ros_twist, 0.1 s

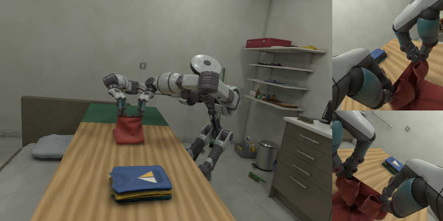R 849 -156 173, 8 24 -97, 28 92 25, 0, tips 20 51 153, 33 65 155, 6 65 154. L 735 -97 169, 24 10 -97, -78 -58 -25, 0, tips 21 -49 153, 30 -64 155, 6 -61 154. Base. Camera 1723 971 551, -74 -64 -22, -67 74 11

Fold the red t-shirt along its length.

right_twist: {linear: {x: -0.046, y: -0.093, z: -0.078}, angular: {x: 0.11, y: -0.03, z: 0.00}}
right_gripper: {position: 0.000}
right_thumb: {thumb_x: 0.000, thumb_y: 0.000, thumb_z: 0.000}
right_index: {index_x: 0.000, index_y: 0.000, index_z: 0.000}
right_middle: {middle_x: 0.000, middle_y: 0.000, middle_z: 0.000}
left_twist: {linear: {x: -0.047, y: -0.093, z: -0.075}, angular: {x: 0.10, y: -0.09, z: 0.00}}
left_gripper: {position: 0.000}
left_thumb: {thumb_x: 0.000, thumb_y: 0.000, thumb_z: 0.000}
left_index: {index_x: 0.000, index_y: 0.000, index_z: 0.000}
left_middle: {middle_x: 0.000, middle_y: 0.000, middle_z: 0.000}
cmd_vel: {linear: {x: 0.000, y: 0.000}, angular: {z: 0.00}}
